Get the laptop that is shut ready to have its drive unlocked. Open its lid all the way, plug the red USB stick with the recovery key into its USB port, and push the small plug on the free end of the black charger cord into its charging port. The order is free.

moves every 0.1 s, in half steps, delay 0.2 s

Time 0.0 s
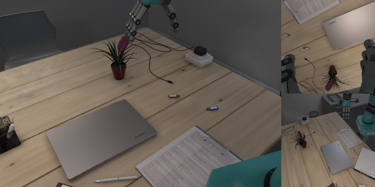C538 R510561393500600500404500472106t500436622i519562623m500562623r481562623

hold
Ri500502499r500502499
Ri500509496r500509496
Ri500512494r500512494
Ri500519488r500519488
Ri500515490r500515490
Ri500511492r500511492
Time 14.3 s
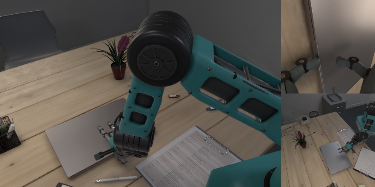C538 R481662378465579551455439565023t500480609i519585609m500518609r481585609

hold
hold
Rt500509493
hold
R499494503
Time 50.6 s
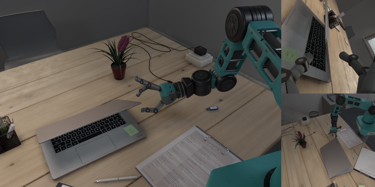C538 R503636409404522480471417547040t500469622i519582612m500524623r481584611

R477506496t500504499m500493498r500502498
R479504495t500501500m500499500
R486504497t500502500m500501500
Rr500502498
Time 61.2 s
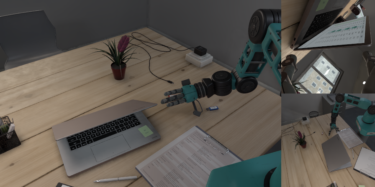C538 R525643418405528486491432427106t500420611i519591604m500584611r481592603

hold
hold
R500504500t500499499i500498502m500499501r500498502
R497506499t500505504i500494506m500495505r500494506
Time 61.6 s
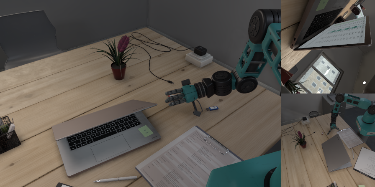C538 R525643418405528486491432427106t500408600i519593601m500593602r481593601

R497506499t500508508i500491508m500492508r500491508
R497506499t500510509i500491506m500489508r500491507
R497508499t500506505m500488508
R497508499t500505503i500497500m500490506r500497500
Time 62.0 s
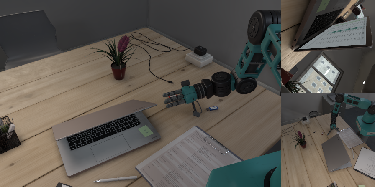C538 R525644418405528486491432427106t500416608i519581612m500583611r481582612

R499508498t500504503i500496502m500491506r500496502
R499506498t500506505i500493505m500490507r500493505
R498506501t500508507i500490507m500489508r500490507
R498506501t500510507i500489507m500488506r500489507
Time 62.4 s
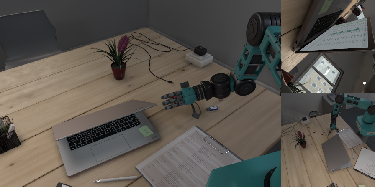C538 R524646417405528486491432427106t500421612i519576615m500571618r481576615

R497506499t500511507i500489507m500488504r500488507
R497508499t500512507i500489505m500488502r500488505
R497508499t500512505i500488503m500490501r500488503
R497506499t500512503i500489501m500490500r500489501
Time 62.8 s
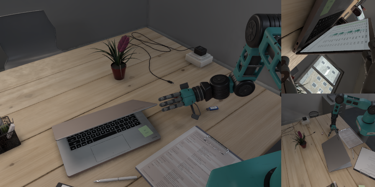C538 R524647417405528486491432427106t500431619i519565622m500558623r481564622

R497506499t500510501i500490500m500490500r500490500
R499508498i500491500m500489500r500490500
R499508498t500505500i500490500m500496500r500490500
R497506499t500507500i500490500m500496500r500490500
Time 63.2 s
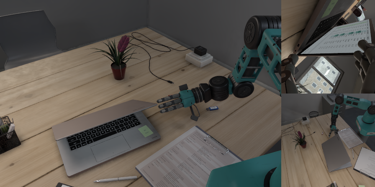C538 R524649417405528486491432427085t500444622i519549623m500544623r481549623

R497506499t500510500i500496500m500497500r500496500
R497506499t500510500i500496500r500497500
R497508499t500505500i500498500m500499500
R497508499t500510501i500492500m500493500r500492500
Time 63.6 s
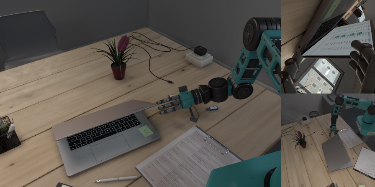C538 R523650417405528486491432427075t500452622i519543623m500542623r481542623

R497508499t500500499i500499500m500499500r500499500
R497508497t500502499
R495508498t500501499
R492508497
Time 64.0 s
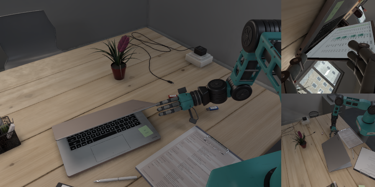C538 R522652416405528486491432427068t500456622i519540623m500540624r481540623

R490506495
R486506492
R484504491
R483502489
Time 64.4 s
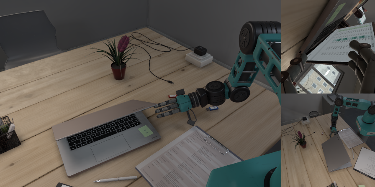C538 R520654415405528486491432427068t500458622i519540623m500540623r481541623

R481502490
R481502490
R480500488
R480500488
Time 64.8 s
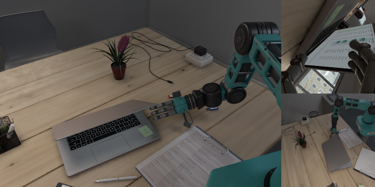C538 R516654413405528486491432427067t500458622i519540623m500540623r481541623

R481500490
R481500490
R481500490
R481500490
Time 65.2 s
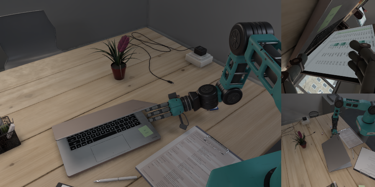C538 R511654410405528486491432427067t500458622i519540623m500540623r481541623

R481502490
R481502490
R481500490
R484500491
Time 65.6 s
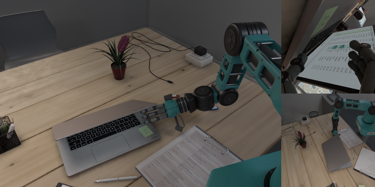C538 R508654409405528486491432427067t500458622i519540623m500540623r481541623

R490500495
hold
R500500500
hold
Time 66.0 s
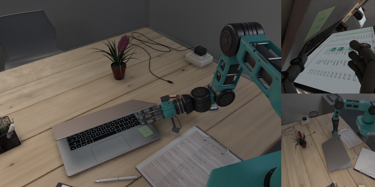C538 R505654407405528486491432427067t500458622i519540623m500540623r481541623

R500500500498500501500t500499500i500502500m500502500r500502500
R500500500492502501500t500495500i500505500m500506500r500505500
R500502500486502501500t500492500i500509500m500509500r500508500
R498502501481504501500t500489500i500511500m500511500r500510500
R497500503478506500500t500488500i500511500m500511500r500511500
R496504501478508498500t500481499i500511500m500511500r500511500
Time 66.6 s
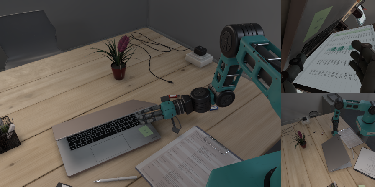C538 R505654408405526485490425434079t500454622i519549624m500549624r481548624

R497506503478508498500t500477496i500509500m500511499r500510500
R495504504476508499500t500472492i500511497m500511497r500515496
R493504505473508498500t500471489i500509496m500509496r500518492
R493504505471508498500i500507497r500519491
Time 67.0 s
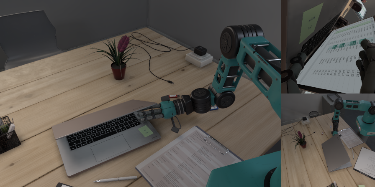C538 R505653408404524488486418444093t500454626i519562623m500563623r481558625

R493506505471510498500t500471488r500519490
R493506505474510499500r500518490
R493508505474508499500t500471489r500517490
R493508505474508499500t500472489r500516491
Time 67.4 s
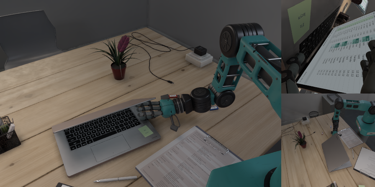C538 R504652409404525491482412455102t500451623i519569620m500568620r481565622

R493508505474510499500t500472489r500515491
R493506505474510499500t500472489
R493504503474508499500t500472489
R491504504474508499500
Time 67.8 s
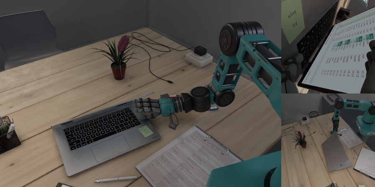C538 R504651410404525493479409464104t500449623i519569620m500568620r481571619

R491504505474510499500t500474489r500509494
R490504506476510499500t500474489
R490504506478508498500t500474488r500506496
R493508505482506498500r500504498
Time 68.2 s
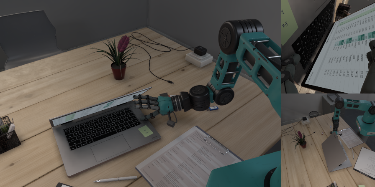C538 R502649411404526496475406476106t500443622i519569620m500568620r481575616

Rt500477488r500502499
Rt500477488r500501500
Rt500476487r500499500
Rr500498501
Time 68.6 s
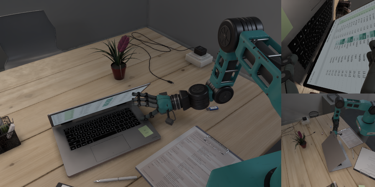C538 R502649412404527496475406479106t500441622i519569620m500568620r481576616

Rt500476487r500497501
Rt500475486r500497501
Rr500497501
Rt500475486r500498501
